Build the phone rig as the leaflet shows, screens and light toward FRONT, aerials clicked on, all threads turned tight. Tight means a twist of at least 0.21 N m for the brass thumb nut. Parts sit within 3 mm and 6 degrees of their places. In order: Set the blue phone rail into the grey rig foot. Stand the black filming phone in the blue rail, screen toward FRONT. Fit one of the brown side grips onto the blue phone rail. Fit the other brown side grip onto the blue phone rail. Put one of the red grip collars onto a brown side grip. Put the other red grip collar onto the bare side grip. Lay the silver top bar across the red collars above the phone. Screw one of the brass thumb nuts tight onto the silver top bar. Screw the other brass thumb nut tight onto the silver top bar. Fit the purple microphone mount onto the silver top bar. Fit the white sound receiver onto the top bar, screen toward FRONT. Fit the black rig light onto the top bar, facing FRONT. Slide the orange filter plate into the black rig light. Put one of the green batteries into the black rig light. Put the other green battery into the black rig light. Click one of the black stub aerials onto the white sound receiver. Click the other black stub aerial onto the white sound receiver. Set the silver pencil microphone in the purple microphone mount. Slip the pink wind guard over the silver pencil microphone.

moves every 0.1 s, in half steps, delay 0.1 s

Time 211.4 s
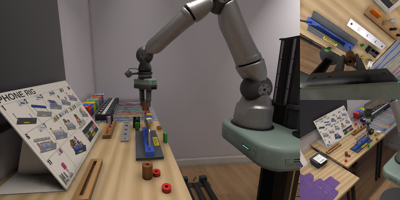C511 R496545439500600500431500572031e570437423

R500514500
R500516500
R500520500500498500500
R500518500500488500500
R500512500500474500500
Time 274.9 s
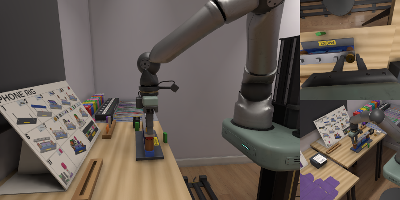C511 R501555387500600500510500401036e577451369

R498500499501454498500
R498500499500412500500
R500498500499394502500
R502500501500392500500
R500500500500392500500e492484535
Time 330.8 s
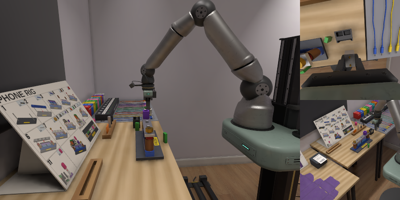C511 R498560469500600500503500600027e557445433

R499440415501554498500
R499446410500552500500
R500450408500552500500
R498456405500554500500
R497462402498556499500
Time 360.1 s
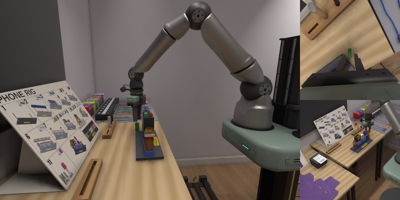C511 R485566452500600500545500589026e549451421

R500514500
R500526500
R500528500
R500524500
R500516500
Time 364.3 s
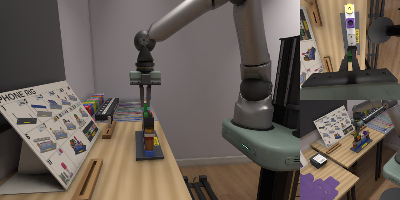C511 R497536401499600500599501511011e578436399

hold
R500502500
hold
hold
R500508500
R500516500
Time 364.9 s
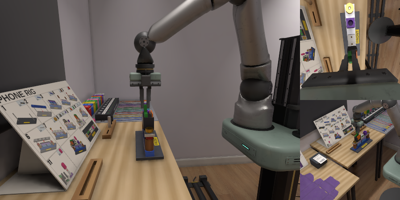C511 R497537401499600500599501511011e578436399

R500520500
R500520500
R500520500
R503516499
R502508501
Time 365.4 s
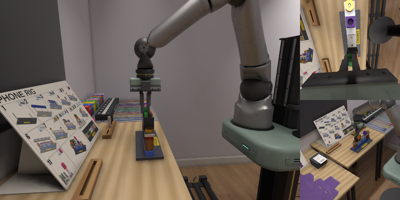C511 R497542401499600500599501511011e576437398

R500502500
hold
hold
R500500500500500500510
R500500500500500500504
hold
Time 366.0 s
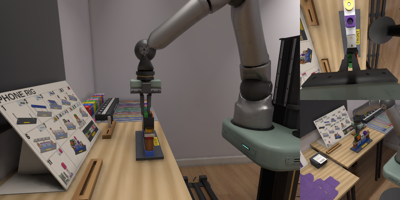C511 R497543401499600500599501511016e575438398

hold
R499490502
R499472502
R492464509
R480472525
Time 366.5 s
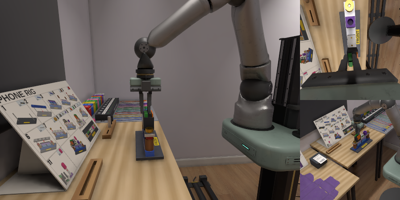C511 R497541402499600500599501511015e576437399

R463488548500500500504
R448502569
R439514580500502500503
R437522583
R438526581500500500503
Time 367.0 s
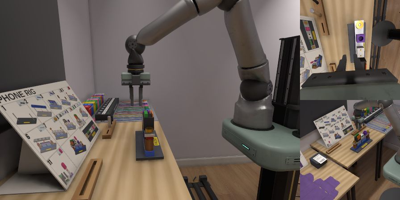C511 R486538416499600500600501510022e567441401

R438528581
R437532583
R438534581
R439536580
R440538578
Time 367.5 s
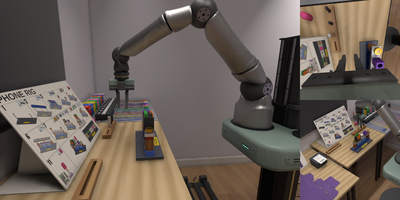C511 R468546439500600500600500510025e547454410

R440542578
R441546576
R448548569
R458548556500500500500
R471538536
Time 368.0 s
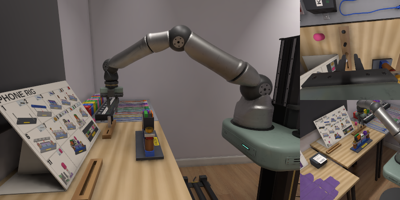C511 R452559460500600500599500510025e531473424

R486524515
R496510502
hold
hold
hold
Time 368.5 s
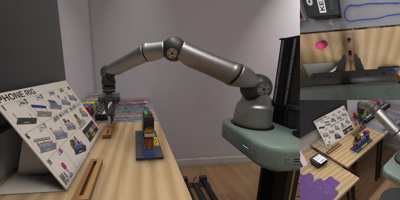C511 R448565465500600500600500510025e527481429

R501512498
R501524498500502500500
R501534498
R502538501
R502534501
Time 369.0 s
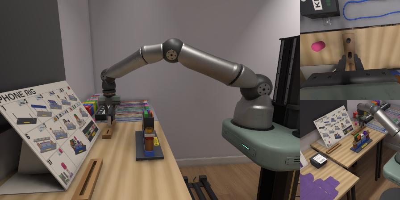C511 R448570464500600500600500509025e526483428

R500524500
hold
hold
R500500500500500500475
hold
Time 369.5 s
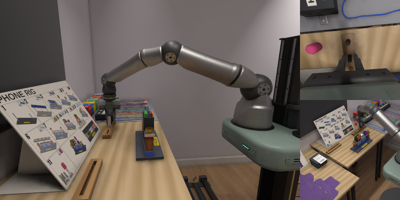C511 R448574464500600500600500509020e525485428

hold
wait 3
R500484500
R500466500
R505448496e510476487
R513440487
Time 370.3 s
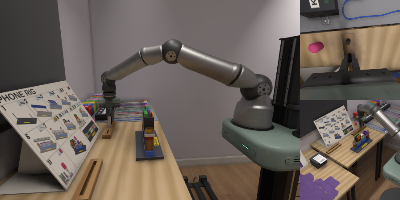C511 R448571464500600500600500509011e526483428

R530434467
R546436456
R555440445
R562448442
R564454439
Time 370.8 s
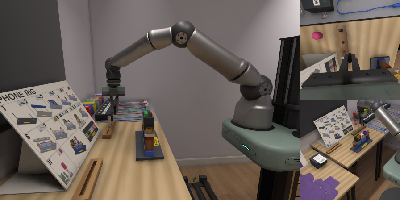C511 R458554455499600500600501509011e536466419

R566460435
R566464435
R566466435
R566470435
R567474433
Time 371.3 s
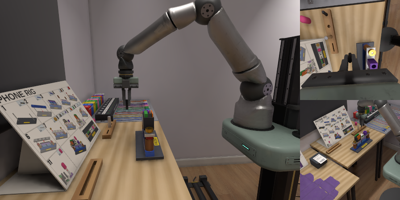C511 R476543437499600500600501509011e554448408

R568478432
R568482432
R559492443
R546502456
R526506474
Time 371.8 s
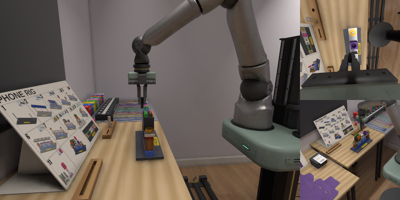C511 R495537419499600500600501509011e574437404

R509506489
hold
R500502500
hold
hold
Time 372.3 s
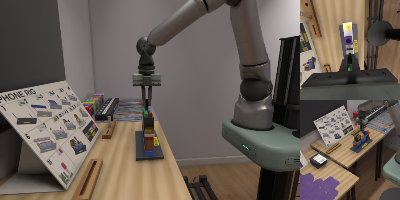C511 R498539416500600500600500509011e576436404

R497508501
R499516502
R500516500
R500512500
R500512500
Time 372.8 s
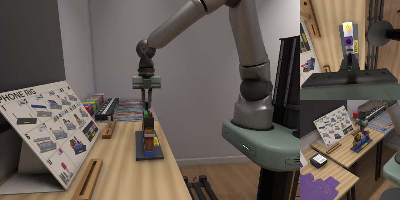C511 R498541416500600500600500509011e575436404

R500512500
R500508500
hold
hold
R500510500
R500516500
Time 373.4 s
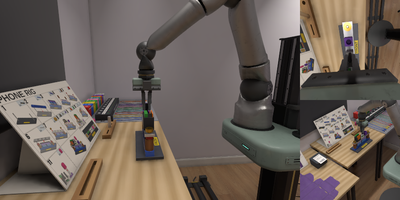C511 R498543416500600500600500509011e574437403

R500522500
R500526500
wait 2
R500520500
R500512500
R500504500
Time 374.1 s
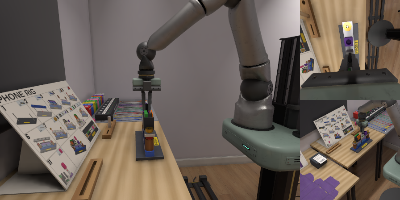C511 R498543416500600500600500509011e574437403

R500498500
R500496500
hold
hold
hold
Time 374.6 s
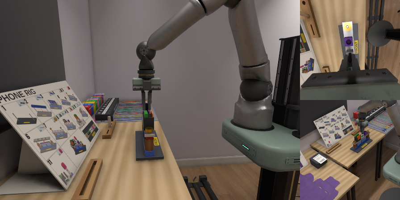C511 R498543416500600500600500509011e574437403

R500502500
R500506500
hold
hold
R500502500500500500510
hold
